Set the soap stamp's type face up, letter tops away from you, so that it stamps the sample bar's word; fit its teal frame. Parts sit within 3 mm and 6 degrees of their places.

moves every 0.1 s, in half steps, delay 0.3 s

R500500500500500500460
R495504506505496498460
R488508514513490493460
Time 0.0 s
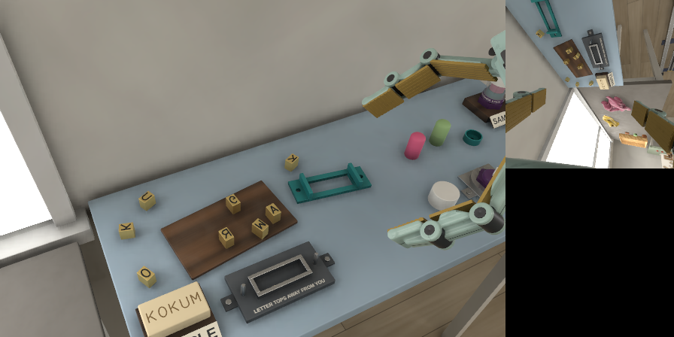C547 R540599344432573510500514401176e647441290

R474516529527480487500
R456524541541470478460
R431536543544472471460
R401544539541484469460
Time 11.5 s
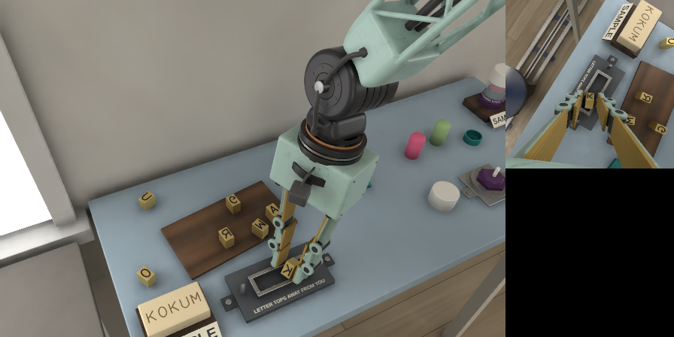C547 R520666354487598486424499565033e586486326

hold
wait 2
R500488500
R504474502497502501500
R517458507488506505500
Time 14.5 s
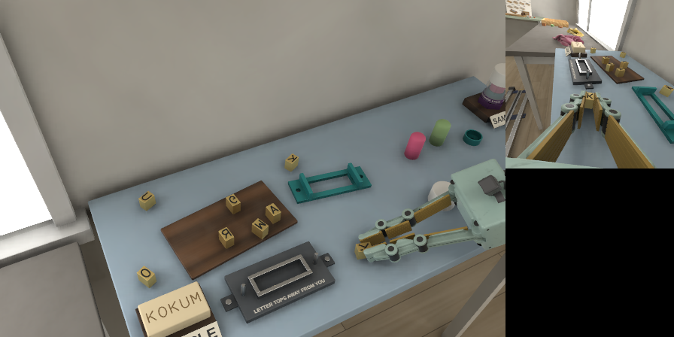C547 R559672366411544488487500599017e629517388

hold
hold
hold
hold
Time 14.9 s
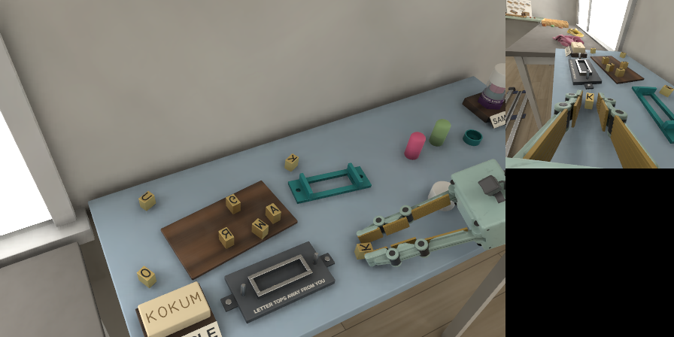C547 R559672366411544488487500599034e629517388

R500498500
R500486500
R500470500499500497500
R499456497502506488500
R497448496504512479508
R496452495507520470500
R496466498509526462500
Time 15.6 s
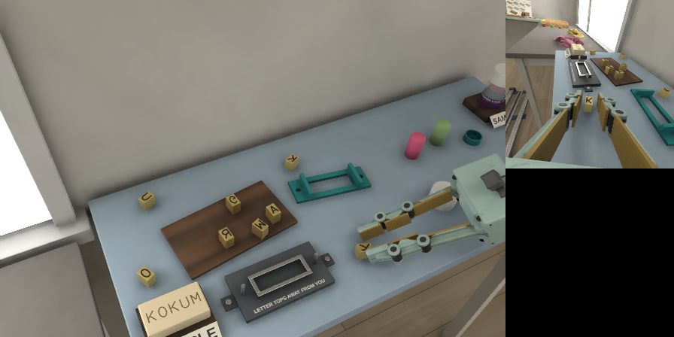C547 R559668366412545488487500599034e630514386

R493476496508532459500
R493480496505538460500
R495486497502542461500
R496488498500544466500
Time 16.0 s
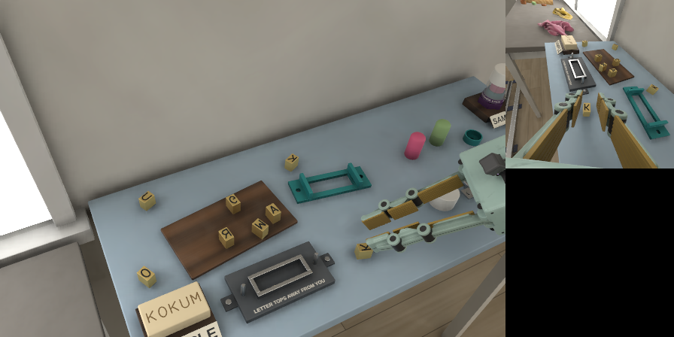C547 R558660366422563503501497600034e625491367

R496490495496548473500
R497494496492552480500
R496498495491556486500
R496498498494558495500
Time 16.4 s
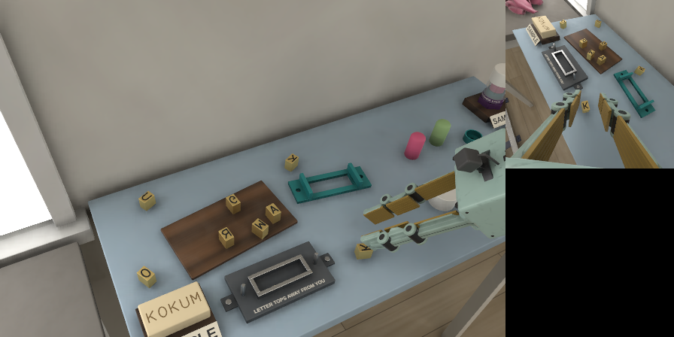C547 R557657365442579521528495596042e615474340

R495500497496558500500
R496502498498558504500
R496504500502556505500
R496504498508554506500
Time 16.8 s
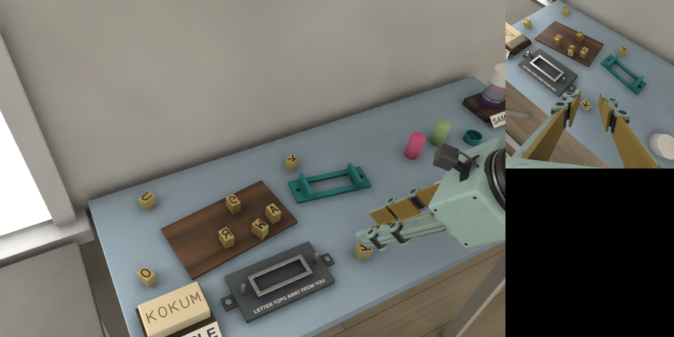C547 R556656365458584535562498579042e607469324

R496504498514554507500
R497506496519552507500
R496508498522548505500
R497510496523540503500
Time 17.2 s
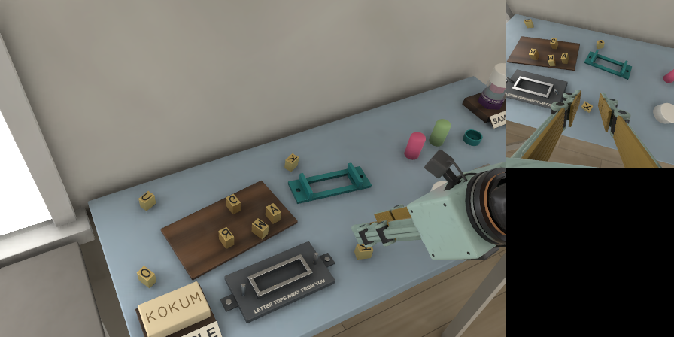C547 R555656364470581550587502550042e597470314

R497510496522532500500
R500508500518522500500
R500508500512514499500
hold
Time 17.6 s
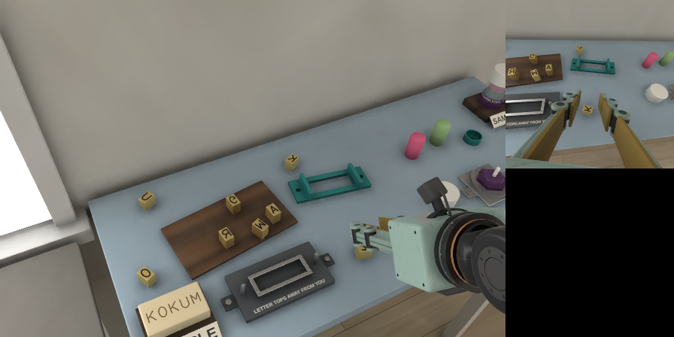C547 R555658364484573567598501522042e582477303

hold
hold
R500510500
R498522499
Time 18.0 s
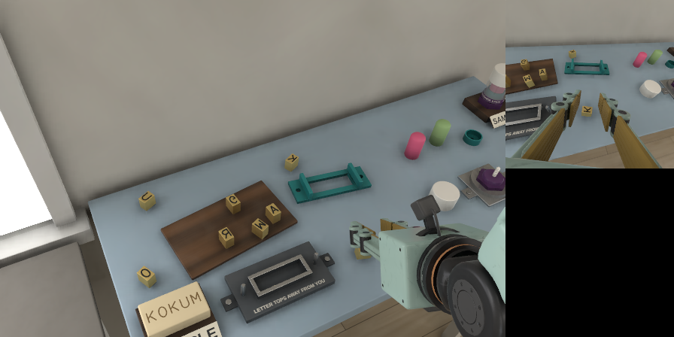C547 R555658364490568572599500513042e573483299

R497536501
R497544501
R500538500
R500526500
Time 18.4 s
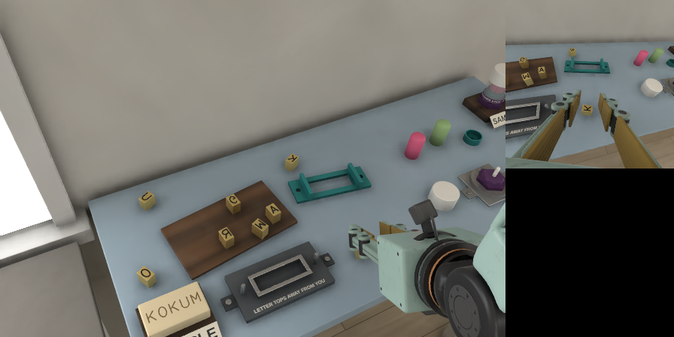C547 R555661364490568572599500514042e571485299

R501512498
hold
hold
R500498500500502500476
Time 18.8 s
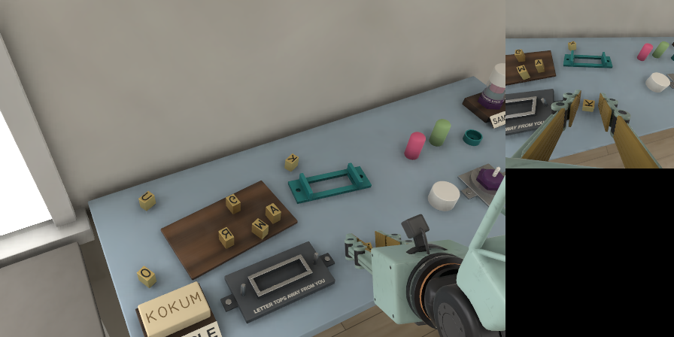C547 R554668364490568573599500513042e565492301

hold
R500500500500500500500
hold
hold
